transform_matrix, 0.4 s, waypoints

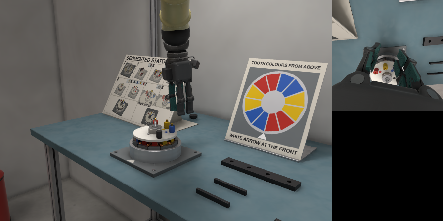R 753 -236 140, 9 -3 -100, -36 -93 0, 46. Base. Camera 92 -854 368, 67 70 -26, 72 -69 0
matrix: 0.930 -0.357 0.090 0.753 -0.356 -0.934 -0.029 -0.236 0.095 -0.005 -0.995 0.140; gripper: 0.046
base: 0.000 0.000 0.000

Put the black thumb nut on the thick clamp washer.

matrix: 0.934 0.175 0.311 0.862 0.165 -0.985 0.059 -0.221 0.317 -0.004 -0.948 0.130
